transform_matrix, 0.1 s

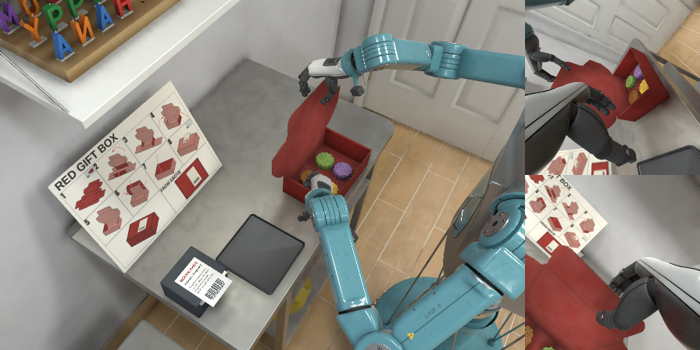R 587 -22 271, 14 1 -99, 99 6 14, 36, tips 15 21 124, 21 72 125, 4 72 126. L 473 197 152, 42 -1 -91, -28 95 -14, 75, tips 15 -2 125, 21 -91 126, 4 -92 126. Base. Camera 204 801 1116, 33 -50 -80, -83 -55 0
right matrix: -0.060 0.988 0.142 0.587 0.998 0.059 0.009 -0.022 0.000 0.143 -0.990 0.271; gripper: 0.036; thumb: 0.015 0.021 0.124; index: 0.021 0.072 0.125; middle: 0.004 0.072 0.126
left matrix: -0.861 -0.279 0.425 0.473 -0.314 0.949 -0.012 0.197 -0.400 -0.143 -0.905 0.152; gripper: 0.075; thumb: 0.015 -0.002 0.125; index: 0.021 -0.091 0.126; middle: 0.004 -0.092 0.126
base: 0.000 0.000 0.000

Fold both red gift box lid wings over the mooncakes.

right matrix: -0.061 0.988 0.142 0.587 0.998 0.060 0.009 -0.022 0.000 0.142 -0.990 0.272; gripper: 0.026; thumb: 0.015 0.027 0.124; index: 0.021 0.067 0.125; middle: 0.004 0.067 0.126
left matrix: -0.861 -0.279 0.425 0.473 -0.314 0.949 -0.012 0.197 -0.400 -0.144 -0.905 0.152; gripper: 0.074; index: 0.021 -0.090 0.126; middle: 0.004 -0.091 0.126
